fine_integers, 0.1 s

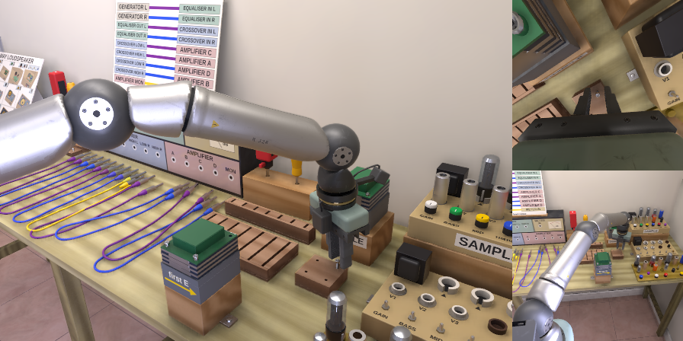R 642 -430 53, 10 -4 -99, -43 -90 -1, 25. Camera 22 -727 539, 72 56 -41, 61 -79 -3
64227,-43018,5291,30429,-6886,1588,2464

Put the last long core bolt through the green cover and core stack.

64226,-43019,5291,30463,-6754,1589,0
